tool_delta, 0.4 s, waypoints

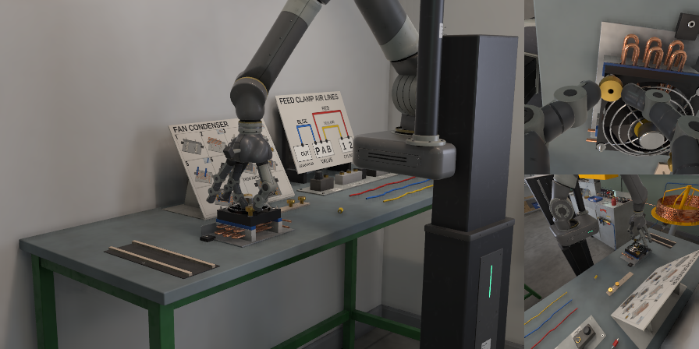R -30 360 1552, 0 100 0, -80 0 60, 19, tips 0 -23 176, 30 105 171, 0 20 178, -30 105 172. Base. Camera 466, 0 18 98, 100 0 0

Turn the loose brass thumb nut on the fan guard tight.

R501499501500500597485t500504499i500500500m500493498r500500500 B500500500
